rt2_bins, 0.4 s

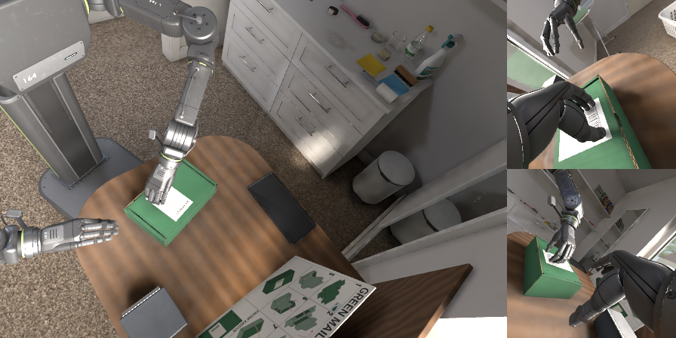R 490 -229 140, 36 47 -81, 49 64 59, 81, tips 12 -11 103, 17 86 105, 3 90 105, -10 90 102, -24 88 86. L 502 -42 80, 0 0 -100, -16 99 0, 40, tips 12 -13 104, 18 -66 105, 3 -66 105, -11 -67 102, -24 -70 92. Base. Camera 787 -272 888, -11 51 -86, 81 55 22

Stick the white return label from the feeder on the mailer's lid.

0 127 128 128 128 129 129 0 128 128 128 128 128 128 128 128 128 128 128 128 128 128 128 137 177 165 124 127 171 0 128 142 127 128 116 127 128 114 128 128 114 128 128 117 123 128 128 128
